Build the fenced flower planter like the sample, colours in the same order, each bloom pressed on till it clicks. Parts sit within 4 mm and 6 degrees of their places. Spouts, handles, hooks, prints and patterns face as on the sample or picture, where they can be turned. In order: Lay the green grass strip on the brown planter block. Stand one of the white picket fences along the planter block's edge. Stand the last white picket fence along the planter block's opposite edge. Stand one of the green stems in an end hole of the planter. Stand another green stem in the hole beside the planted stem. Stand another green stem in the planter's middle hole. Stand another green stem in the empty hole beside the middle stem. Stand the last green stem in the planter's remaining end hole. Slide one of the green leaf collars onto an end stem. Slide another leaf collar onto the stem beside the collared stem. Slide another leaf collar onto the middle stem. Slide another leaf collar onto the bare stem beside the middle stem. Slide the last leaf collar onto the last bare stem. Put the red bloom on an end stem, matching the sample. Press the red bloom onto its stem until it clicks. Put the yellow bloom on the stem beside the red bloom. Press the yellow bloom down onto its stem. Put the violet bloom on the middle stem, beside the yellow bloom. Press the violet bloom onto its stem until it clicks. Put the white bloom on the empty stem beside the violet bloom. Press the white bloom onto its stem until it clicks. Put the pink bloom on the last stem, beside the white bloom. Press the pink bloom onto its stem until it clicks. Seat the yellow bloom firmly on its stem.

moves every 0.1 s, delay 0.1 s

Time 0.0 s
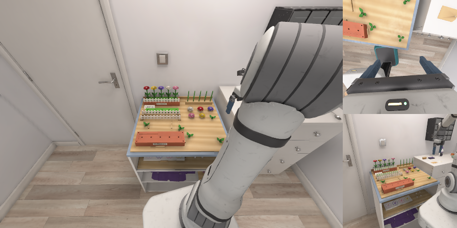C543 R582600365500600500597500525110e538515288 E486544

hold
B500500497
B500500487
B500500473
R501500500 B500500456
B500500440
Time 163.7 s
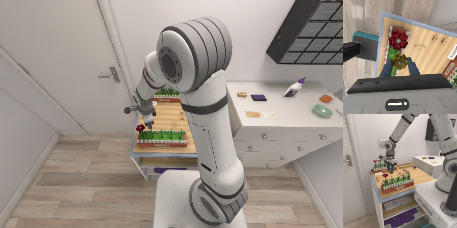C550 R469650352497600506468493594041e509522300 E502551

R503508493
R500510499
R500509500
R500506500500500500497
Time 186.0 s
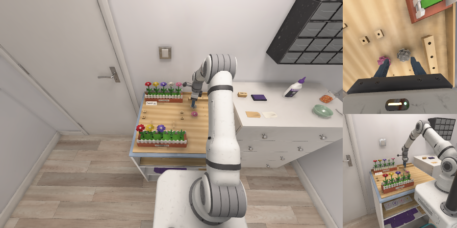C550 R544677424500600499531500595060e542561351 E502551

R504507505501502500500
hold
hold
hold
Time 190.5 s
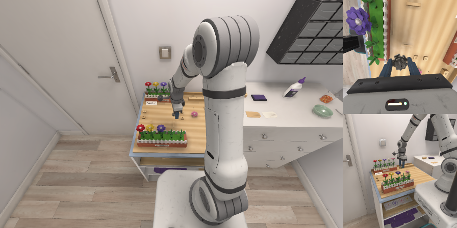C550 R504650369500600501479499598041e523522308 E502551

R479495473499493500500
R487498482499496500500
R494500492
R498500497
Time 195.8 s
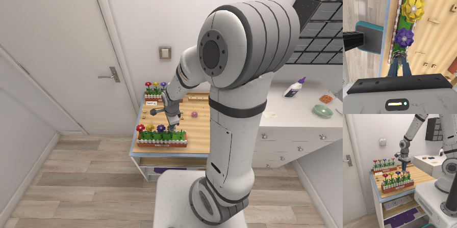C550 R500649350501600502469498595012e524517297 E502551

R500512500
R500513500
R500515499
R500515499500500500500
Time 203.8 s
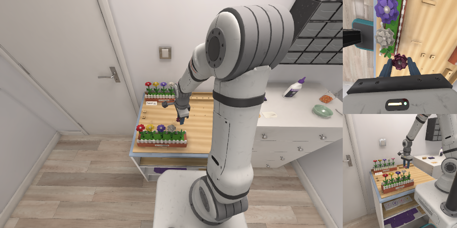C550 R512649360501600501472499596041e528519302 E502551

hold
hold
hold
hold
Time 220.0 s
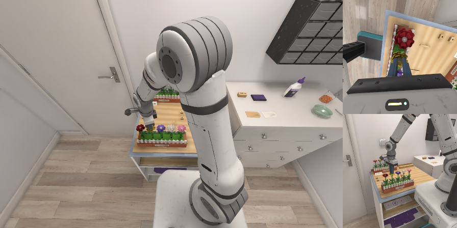C550 R469650351500600501471499596012e508523303 E502551

R501516500
hold
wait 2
R501517499
hold
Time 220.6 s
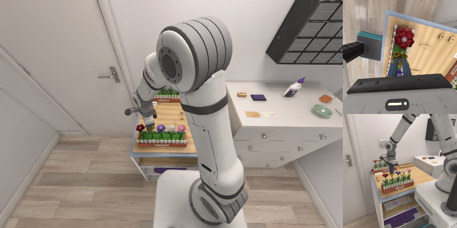C550 R469650351500600501471499596012e508523303 E502551

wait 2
R501511500
R501504500
R500493500
R503481500500500500540
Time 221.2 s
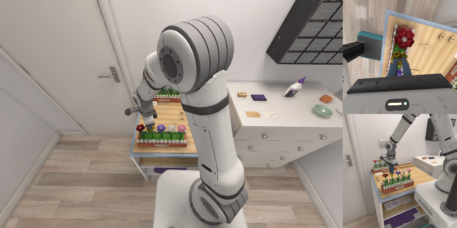C550 R470648350500600500471500596012e510522301 E502551

R515471501500502500540
R529468502500504500540
R541472503500506500540
R547477504500506500540
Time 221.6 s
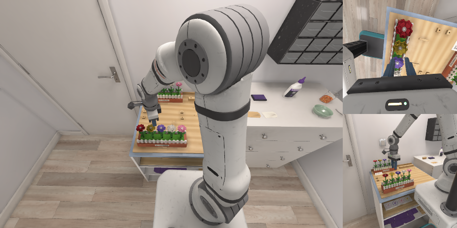C550 R481637351500600500476500597036e519517293 E502551

R550481504500506500540
R550484504500506500540
R551486504500506499540
R552488504500506499537
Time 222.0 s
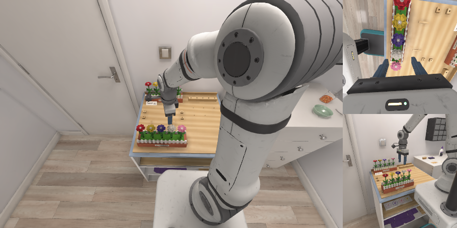C550 R504629353500600500485500599077e530513286 E502551

R553490505500506499500
R553490505500506499500
R553492505500506499500
R552494504500506500500
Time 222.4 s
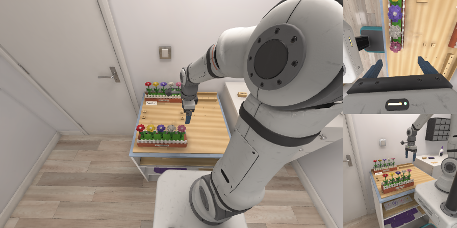C550 R527625355500600500494500600100e536512281 E502551

R550498504500506500500
R545502504500505499500
R532506503500504499500
R519508502
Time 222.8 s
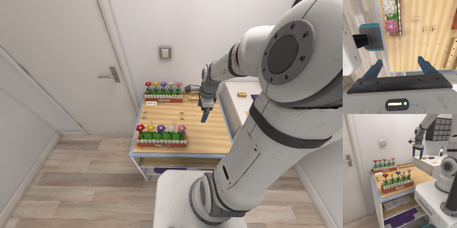C550 R542626356499600500500500600100e539512281 E502551

R508506501500501499500
hold
hold
hold
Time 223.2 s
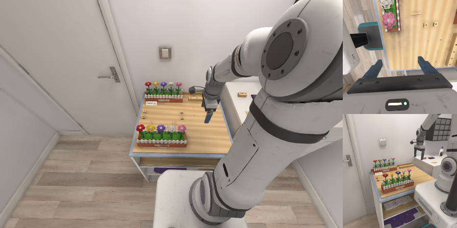C550 R544627356500600500501500600100e540512283 E502551

hold
hold
hold
hold
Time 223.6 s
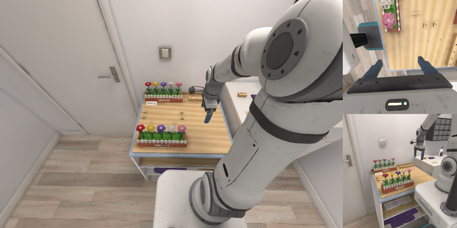C550 R544627356500600500501500600100e540512283 E502551

hold
hold
hold
hold
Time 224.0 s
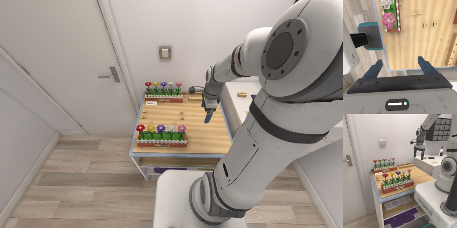C550 R544627356500600500501500600100e540512283 E502551

done
